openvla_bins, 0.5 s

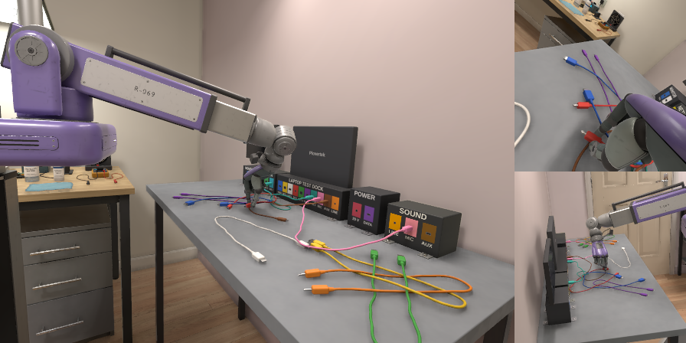R -18 98 863, -7 99 12, -59 -14 80, 0, tips 15 39 122, 16 60 122, 7 33 77, -8 28 68, -17 30 58. Base. Camera 248, 5 -99 -14

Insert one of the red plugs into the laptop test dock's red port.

136 107 130 123 189 141 0 128 128 128 128 128 128 128 128 125 128 128 126 128 128 128 128 128 128
